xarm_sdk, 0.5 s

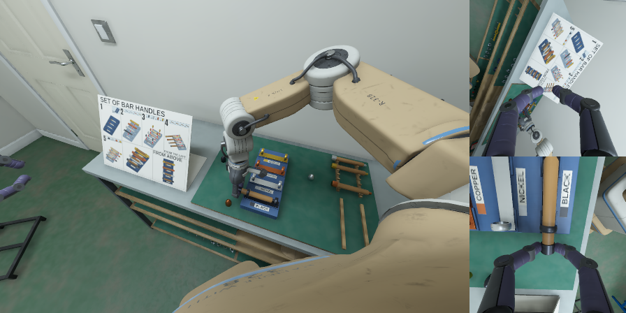R 366 -188 871, -3 -3 -100, -70 72 0, 17, tips 0 -17 145, 0 16 146. L 462 273 1130, 55 -51 -67, 77 0 64, 14, tips 0 16 146, 0 -15 147. Base. Head -26 49. Camera 89 -33 1411, 59 -29 -75, -44 -90 0
right.set_servo_cartesian([365.8, -187.9, 870.6, -179.8, -2.6, -135.7])
right.set_gripper_position(112)
right.move_thumb(0.0, -16.8, 145.1)
right.move_index(0.0, 16.4, 145.7)
left.set_servo_cartesian([462.1, 272.8, 1129.8, 136.3, 23.0, 69.4])
left.set_gripper_position(93)
left.move_thumb(0.0, 15.6, 145.8)
left.move_index(0.0, -14.8, 146.7)
base.move(0.0, 0.0, 0.0)
head.move(-25.9, 48.7)

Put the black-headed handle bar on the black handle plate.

right.set_servo_cartesian([353.3, -200.3, 871.2, -180.0, -2.9, -135.7])
right.set_gripper_position(14)
right.move_thumb(0.0, 12.7, 128.6)
right.move_index(0.0, -24.3, 119.8)
left.set_servo_cartesian([462.3, 272.9, 1130.1, 136.3, 22.9, 69.5])
left.set_gripper_position(92)
left.move_thumb(0.0, 15.7, 145.8)
left.move_index(0.0, -14.6, 146.9)
